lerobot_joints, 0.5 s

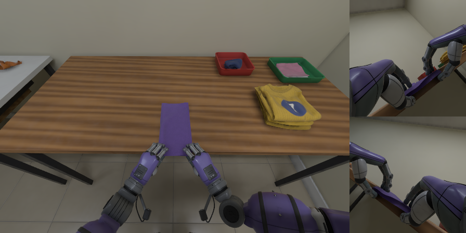R joints 45 49 -88 109 -93 -56 126, 384 -50 -2, 72 41 -56, 49 28 83, 21, tips 15 29 124, 21 65 126, 4 65 125, -12 64 122. L joints -1 17 -19 108 -20 18 24, 385 44 -3, 72 -42 -56, -48 29 -83, 21, tips 15 -29 124, 21 -66 126, 4 -65 125, -12 -64 122. Torso joints 412. Base. Head 0 52. Camera 168 0 505, 62 0 -78, 0 -100 0
{"right_j1.pos": 45.4, "right_j2.pos": 48.6, "right_j3.pos": -87.9, "right_j4.pos": 109.2, "right_j5.pos": -93.0, "right_j6.pos": -55.8, "right_j7.pos": 126.0, "right_grip.pos": 22, "right_thumb_x.pos": 15.4, "right_thumb_y.pos": 29.0, "right_thumb_z.pos": 124.2, "right_index_x.pos": 20.7, "right_index_y.pos": 64.7, "right_index_z.pos": 125.6, "right_middle_x.pos": 3.8, "right_middle_y.pos": 64.8, "right_middle_z.pos": 125.1, "right_ring_x.pos": -12.4, "right_ring_y.pos": 63.9, "right_ring_z.pos": 121.5, "left_j1.pos": -0.5, "left_j2.pos": 16.6, "left_j3.pos": -18.5, "left_j4.pos": 108.4, "left_j5.pos": -19.6, "left_j6.pos": 18.3, "left_j7.pos": 23.9, "left_grip.pos": 22, "left_thumb_x.pos": 15.3, "left_thumb_y.pos": -29.1, "left_thumb_z.pos": 124.4, "left_index_x.pos": 21.2, "left_index_y.pos": -65.6, "left_index_z.pos": 125.7, "left_middle_x.pos": 3.9, "left_middle_y.pos": -65.5, "left_middle_z.pos": 125.5, "left_ring_x.pos": -12.5, "left_ring_y.pos": -63.8, "left_ring_z.pos": 121.5, "t1.pos": 411.6, "forward.pos": 0.0, "left.pos": 0.0, "turn_left.pos": 0.0, "pan.pos": 0.0, "tilt.pos": 51.7}

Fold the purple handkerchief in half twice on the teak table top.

{"right_j1.pos": 45.2, "right_j2.pos": 49.0, "right_j3.pos": -87.6, "right_j4.pos": 110.6, "right_j5.pos": -92.3, "right_j6.pos": -55.6, "right_j7.pos": 124.7, "right_grip.pos": 5, "right_thumb_x.pos": 14.5, "right_thumb_y.pos": 35.8, "right_thumb_z.pos": 124.3, "right_index_x.pos": 20.8, "right_index_y.pos": 53.3, "right_index_z.pos": 125.5, "right_middle_x.pos": 3.8, "right_middle_y.pos": 55.5, "right_middle_z.pos": 125.4, "right_ring_x.pos": -12.5, "right_ring_y.pos": 54.2, "right_ring_z.pos": 121.6, "left_j1.pos": -1.0, "left_j2.pos": 16.7, "left_j3.pos": -18.9, "left_j4.pos": 109.9, "left_j5.pos": -19.8, "left_j6.pos": 17.2, "left_j7.pos": 23.8, "left_grip.pos": 8, "left_thumb_x.pos": 15.0, "left_thumb_y.pos": -35.3, "left_thumb_z.pos": 124.4, "left_index_x.pos": 20.8, "left_index_y.pos": -56.8, "left_index_z.pos": 125.4, "left_middle_x.pos": 3.9, "left_middle_y.pos": -57.1, "left_middle_z.pos": 125.4, "left_ring_x.pos": -12.5, "left_ring_y.pos": -54.4, "left_ring_z.pos": 121.6, "t1.pos": 411.5, "forward.pos": 0.0, "left.pos": -0.2, "turn_left.pos": 0.0, "pan.pos": -0.1, "tilt.pos": 51.7}
